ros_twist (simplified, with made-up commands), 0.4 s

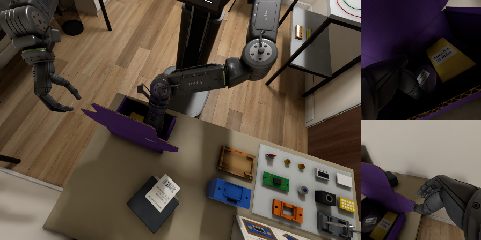R 677 -159 202, -2 62 -79, 100 3 0, 26, tips 13 20 104, 18 58 105, 3 59 105, -10 59 102, -23 61 92. L 609 38 14, 0 0 -100, -99 -11 0, 81, tips 12 10 103, 18 -88 104, 3 -90 105, -11 -88 102, -23 -84 88. Base. Camera 796 167 653, -40 -6 -92, -38 92 10

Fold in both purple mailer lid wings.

right_twist: {linear: {x: 0.000, y: 0.001, z: 0.000}, angular: {x: 0.00, y: 0.00, z: 0.00}}
right_gripper: {position: 0.026}
right_thumb: {thumb_x: 0.000, thumb_y: 0.000, thumb_z: 0.000}
right_index: {index_x: 0.000, index_y: 0.000, index_z: 0.000}
right_middle: {middle_x: 0.000, middle_y: 0.000, middle_z: 0.000}
right_ring: {ring_x: 0.000, ring_y: 0.000, ring_z: 0.000}
right_little: {little_x: 0.000, little_y: 0.000, little_z: 0.000}
left_twist: {linear: {x: 0.000, y: 0.000, z: 0.000}, angular: {x: 0.00, y: 0.00, z: 0.00}}
left_gripper: {position: 0.081}
left_thumb: {thumb_x: 0.000, thumb_y: 0.000, thumb_z: 0.000}
left_index: {index_x: 0.000, index_y: 0.000, index_z: 0.000}
left_middle: {middle_x: 0.000, middle_y: 0.002, middle_z: 0.003}
left_ring: {ring_x: 0.000, ring_y: 0.000, ring_z: 0.000}
left_little: {little_x: 0.000, little_y: 0.000, little_z: 0.000}
cmd_vel: {linear: {x: 0.000, y: 0.000}, angular: {z: 0.000}}
